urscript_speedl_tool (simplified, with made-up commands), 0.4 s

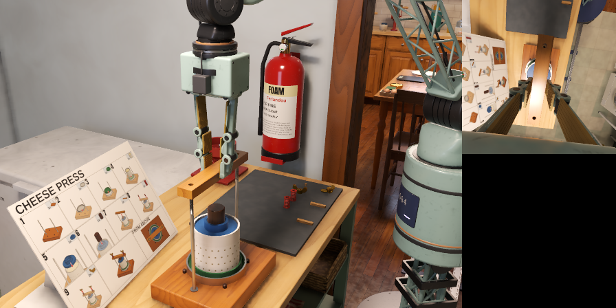R -31 395 918, 0 100 -1, 87 0 -49, 35. Base. Camera 1582, 0 38 93, 100 -1 0

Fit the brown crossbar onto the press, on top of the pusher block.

speedl(in_tool([0.000, 0.000, 0.035, 0.00, 0.00, 0.00]), a=5)
rq_move(218)
set_base([0.000, 0.000, 0.000])
